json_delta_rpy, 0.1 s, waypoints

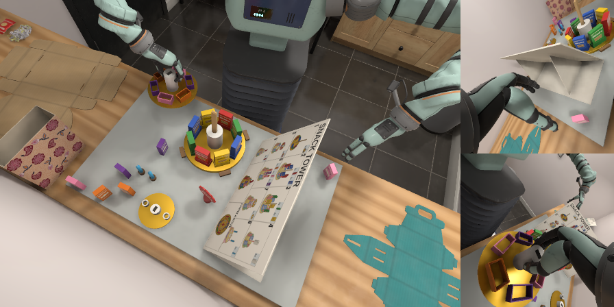R 336 -267 234, 0 -1 -100, 6 100 -1, 29, tips 13 18 105, 20 59 105, 5 60 105. L 461 287 240, 0 0 -100, -71 71 0, 72, tips 12 4 105, 21 -81 106, 5 -82 105. Base. Camera 831 -10 825, -43 -5 -90, -20 98 4

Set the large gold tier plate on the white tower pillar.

{"right": {"position": {"x": 13.4, "y": 23.6, "z": 28.6}, "rotation": {"roll": 0.7, "pitch": -0.1, "yaw": -11.0}, "grip": 0.18, "thumb": {"thumb_x": 1.9, "thumb_y": 24.1, "thumb_z": -7.2}, "index": {"index_x": -1.5, "index_y": -12.2, "index_z": -3.1}, "middle": {"middle_x": -0.4, "middle_y": -12.0, "middle_z": -4.1}}, "left": {"position": {"x": 0.1, "y": 0.2, "z": 0.0}, "grip": 0.91, "thumb": {"thumb_x": -0.1, "thumb_y": 0.0, "thumb_z": 0.0}, "index": {"index_x": 0.0, "index_y": 0.6, "index_z": -0.1}, "middle": {"middle_x": 0.0, "middle_y": -0.2, "middle_z": 0.0}}, "base": {"forward": 0.0, "left": -0.3, "turn_left": 0.0}}
